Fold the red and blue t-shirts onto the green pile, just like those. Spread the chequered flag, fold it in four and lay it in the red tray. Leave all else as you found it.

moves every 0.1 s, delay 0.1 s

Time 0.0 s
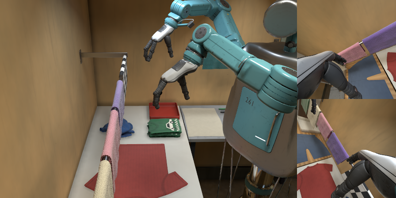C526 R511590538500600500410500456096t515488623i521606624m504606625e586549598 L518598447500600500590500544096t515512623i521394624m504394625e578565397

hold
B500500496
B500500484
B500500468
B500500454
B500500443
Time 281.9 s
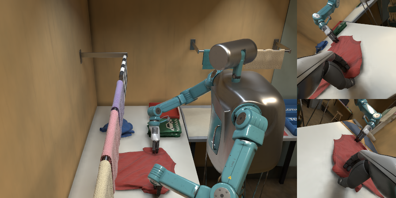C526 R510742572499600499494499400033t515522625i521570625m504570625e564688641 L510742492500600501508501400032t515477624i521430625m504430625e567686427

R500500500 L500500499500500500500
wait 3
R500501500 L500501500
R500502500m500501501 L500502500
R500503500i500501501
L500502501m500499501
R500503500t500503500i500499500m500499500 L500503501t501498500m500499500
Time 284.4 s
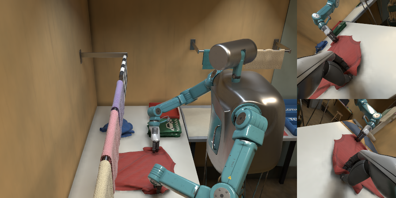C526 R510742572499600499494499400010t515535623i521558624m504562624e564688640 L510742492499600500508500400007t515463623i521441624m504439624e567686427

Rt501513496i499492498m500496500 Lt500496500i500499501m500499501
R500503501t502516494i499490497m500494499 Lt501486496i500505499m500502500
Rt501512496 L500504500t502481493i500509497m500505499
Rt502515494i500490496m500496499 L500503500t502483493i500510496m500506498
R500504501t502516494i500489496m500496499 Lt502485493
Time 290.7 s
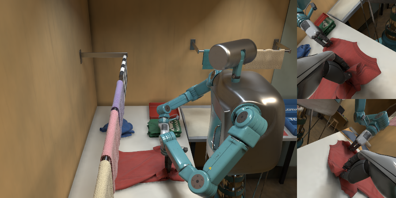C526 R524737571500599486493486401000t516540623i522555625m504554624e575687649 L525737522501595469500469405000t516457623i521443624m504444624e552692450

hold
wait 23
Lt501484493i499512496
L500501502t501485494i499511496m500503499
L500501503t501490496i499508497m500501499
L500500504499500500500t500501500i499502500m500498501
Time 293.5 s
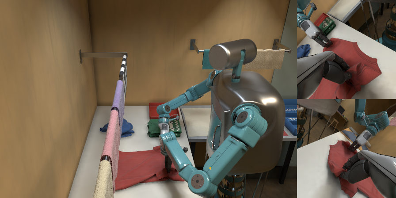C526 R524737571500599486493486401000t516540623i522555625m504554624e575687649 L526737523500595470500470405000t516458623i521443625m504444624e552692450

L500500504t499511502i500495501m500493502
L500500504t499510502i500497501m500495502
L500500504t499514501i500491500m500492501
L500500504t500504500i500498500m500499500
L500500504t500506500i500494500m500495500
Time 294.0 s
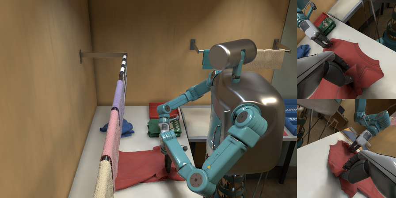C526 R524737571500599486493486401000t516540623i522555625m504554624e575687649 L526737525500595469500469405019t515470625i521437625m504437626e551692452

L500499503t500501500i500499500m500498500
L500497503501499500500t500504500i500495500m500495500
L499493505502499501500t500501500i500498500m500498500
L499489506503500500500t500504500i500496500m500496500
L498484506504500500500t500502500i500499500m500498500
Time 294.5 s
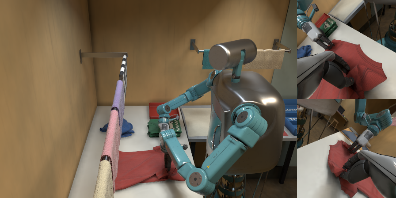C526 R524737571500599486493486401000t516540623i522555625m504554624e575687649 L525735527500596470501470405026t515474624i521432625m504432625e551692454

L496479502506497501500t500503500i500498500m500498500
L493475497508494501500
L489473491509492500500
L485473487509491501500
L484476485509489501500
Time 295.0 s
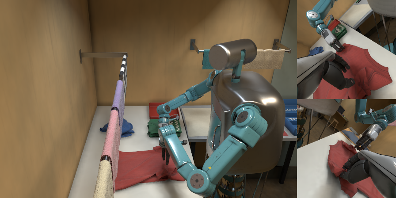C526 R524737571500599486493486401000t516540623i522555625m504554624e575687649 L522723526501599483510483402032t514477624i521430625m504430626e551690450

L484480485509489501500
L484483485507488502500
L485485485506487503500
L485486484505486503500
L484487483505487503500
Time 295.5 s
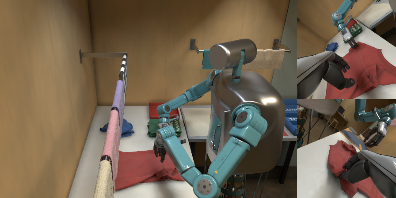C526 R524737571500599486493486401000t516540623i522555625m504554624e575687649 L513714519500600497532497405032t514477624i521430625m504430626e554688441

L483488483505487503500
L484489482505486503500
L484490481505486503500
L483491481505487503500
L483493481505487503500
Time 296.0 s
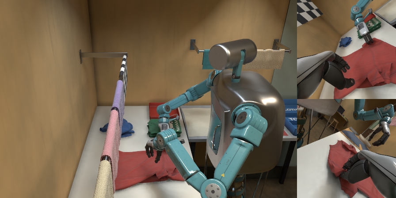C526 R524737571500599486493486401000t516540623i522555625m504554624e575687649 L504707510494600505554508416032t514477624i521430625m504430626e559686434

L484495481504487502500
L486497483504489502500
L488498486503491502500
L491499489502494502500
L494500493502496501500
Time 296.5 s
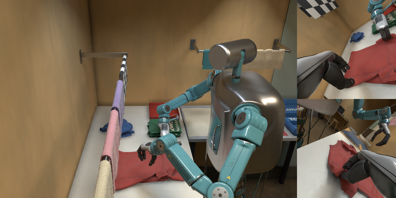C526 R524737571500599486493486401000t516540623i522555625m504554624e575687649 L496705501489599511569516429032t514477624i521430625m504430626e564686429

L497501496
L499500499500499500500
hold
hold
L500500500
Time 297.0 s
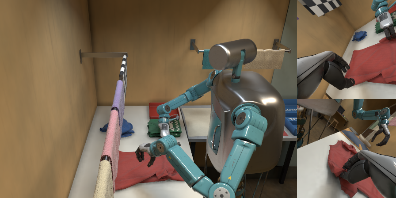C526 R524737571500599486493486401000t516540623i522555625m504554624e575687649 L496705500488599512570517431032t514477624i521430625m504430626e564686428

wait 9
R500498499
R500495498501499500500
R500492496502499501500
R500490493503499500500
R501487490504499500500
R501485489505498500500
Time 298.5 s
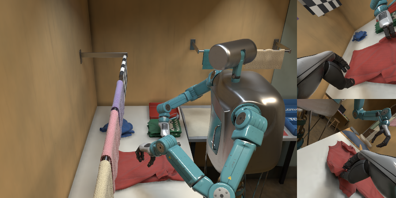C526 R524734570499599489495489401000t516540623i522555625m504554624e573686649 L496705500488599512570517431032t514477624i521430625m504430626e564686428

R501486487505498500500
R501487485505498500500
R501489483506498500500
R502490481507498500500
R502491480507498500500
